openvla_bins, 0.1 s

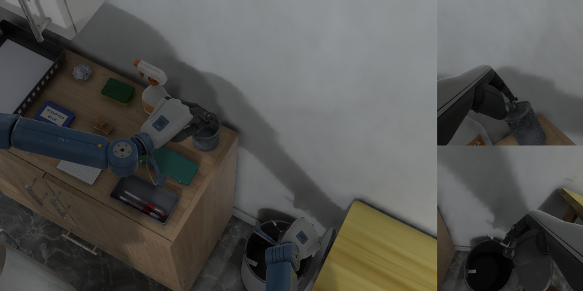R 227 303 1863, -14 29 95, 77 -57 29, 4, tips 22 53 177, 34 78 178, 9 79 178, -14 61 79, -31 59 73. L -44 -73 1645, 57 -7 82, -45 80 39, 0, tips 22 -54 176, 23 -81 178, 9 -64 89, -15 -61 80, -31 -59 72. Camera 2382, 0 -43 -90

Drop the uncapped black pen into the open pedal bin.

128 128 128 127 128 127 0 128 128 128 128 128 128 128 128 128 128 128 128 128 128 128 128 128 128 128 128 128 0 128 128 128 128 128 128 128 128 128 128 128 128 128 128 128
